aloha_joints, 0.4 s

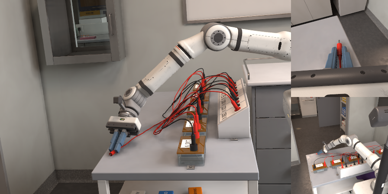R joints -18 69 59 75 47 67, 767 395 17, 18 80 -57, 98 -21 0, 11. Torso joints 518. Camera 351 1624 516, 22 -94 -25, -97 -21 -9
[-0.312, 1.211, 1.028, 1.312, 0.826, 1.169, 0.10, 0.518]

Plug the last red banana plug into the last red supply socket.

[-0.305, 1.127, 1.051, 1.204, 0.869, 1.265, 0.00, 0.518]
